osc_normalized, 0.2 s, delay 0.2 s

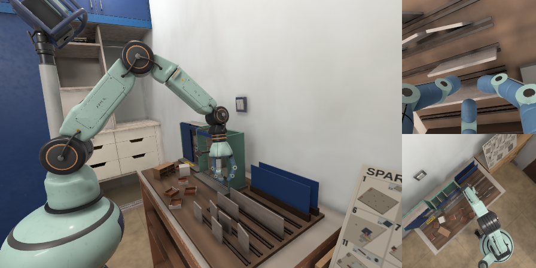R 480 -170 141, -9 -21 -97, 77 61 -20, 22, tips 0 -19 147, 17 10 146, -17 10 147. Base. Camera 77 -717 476, 49 85 -21, 85 -51 -8

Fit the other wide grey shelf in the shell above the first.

[-0.011, -0.031, -0.005, 0.241, 0.004, -0.271, 0.68, 0.000, 0.000, 0.000, 0.000, 0.000, 0.000, 0.000, 0.000, 0.000, 0.000, 0.000, 0.000]
